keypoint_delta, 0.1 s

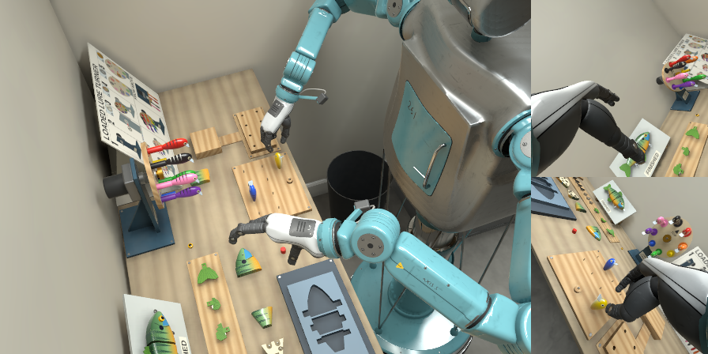R -50 1069 969, 0 100 0, -76 -1 -65, 17, tips 15 25 124, 15 69 126, 6 43 74. L -64 820 492, -50 86 10, 84 51 -19, 96, tips 15 12 123, 21 -106 124, 4 -106 125. Base. Camera 1182, -6 78 62, 100 8 0

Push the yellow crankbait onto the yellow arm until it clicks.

R499510499506500505499500499t500500500i500500500m500500499 L500500500 B500500500
